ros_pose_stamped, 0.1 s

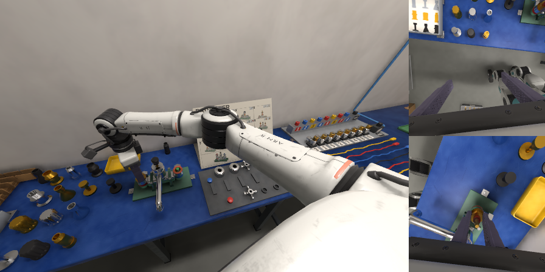R 547 26 97, 0 0 -100, 100 9 0, 29. L 320 360 311, 0 0 -100, 0 -100 0, 128. Base. Head -30 40. Camera 144 -42 570, 66 -38 -64, -50 -87 0
right_pose: {position: {x: 0.5469, y: 0.0256, z: 0.0972}, orientation: {x: 0.673, y: 0.739, z: 0.000, w: 0.001}}
right_gripper: {position: 0.0289}
left_pose: {position: {x: 0.3197, y: 0.3596, z: 0.3115}, orientation: {x: 1.000, y: 0.001, z: 0.000, w: 0.000}}
left_gripper: {position: 0.1280}
base: {forward: 0.0000, left: 0.0000, turn_left: 0.000}
head: {pan: -0.521, tilt: 0.699}

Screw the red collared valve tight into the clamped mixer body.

right_pose: {position: {x: 0.5469, y: 0.0257, z: 0.0972}, orientation: {x: 0.678, y: 0.735, z: 0.000, w: 0.000}}
right_gripper: {position: 0.0399}
left_pose: {position: {x: 0.3194, y: 0.3596, z: 0.3117}, orientation: {x: 1.000, y: 0.001, z: 0.000, w: 0.000}}
head: {pan: -0.519, tilt: 0.699}
